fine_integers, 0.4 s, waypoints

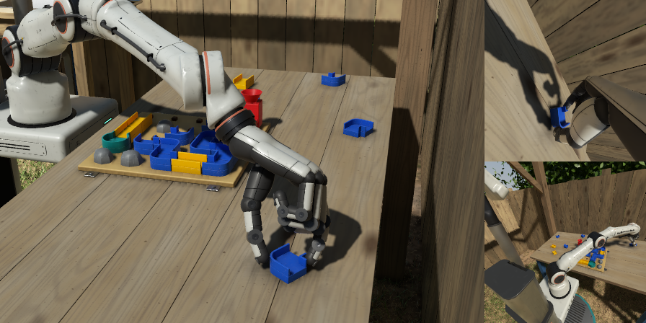R 812 -504 30, 10 -44 -89, 98 21 0, 32, tips 21 29 176, 21 104 178, 9 62 105, -14 57 94, -30 55 84. Base. Camera 971 -1283 545, -26 87 -42, 96 28 -1
81246,-50420,3048,17297,21287,-4123,3210,2092,2944,17635,2108,10408,17810,903,6158,10504,-1390,5690,9373,-3031,5548,8412,0,0,0

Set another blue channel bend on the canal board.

81116,-50314,4363,17249,21323,-4116,2611,2089,3349,17635,2211,9816,17777,829,6140,10486,-1402,5634,9322,-2994,5547,8411,-10,-25,-1
